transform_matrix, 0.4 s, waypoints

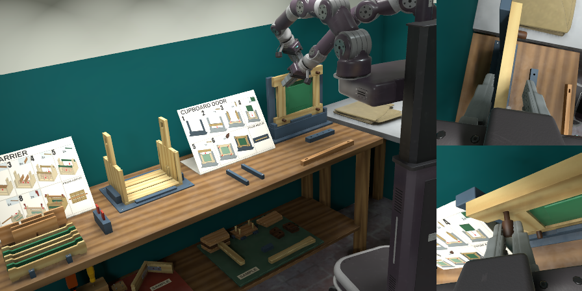R 554 220 290, 62 42 -66, 24 -91 -34, 14. L 620 113 363, 15 -52 -84, -97 -26 -1, 42. Base. Camera -1279 1090 832, 89 -25 -38, -30 -95 -9
right matrix: 0.742 0.244 0.624 0.554 -0.051 -0.908 0.416 0.220 0.669 -0.340 -0.661 0.290; gripper: 0.014
left matrix: 0.215 -0.966 0.146 0.620 -0.816 -0.260 -0.516 0.113 0.536 -0.009 -0.844 0.363; gripper: 0.042
base: 0.000 0.000 0.000

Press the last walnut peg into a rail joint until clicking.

right matrix: 0.742 0.244 0.624 0.560 -0.051 -0.908 0.416 0.221 0.668 -0.341 -0.662 0.290; gripper: 0.000
left matrix: 0.215 -0.966 0.146 0.620 -0.817 -0.260 -0.515 0.113 0.536 -0.009 -0.844 0.363
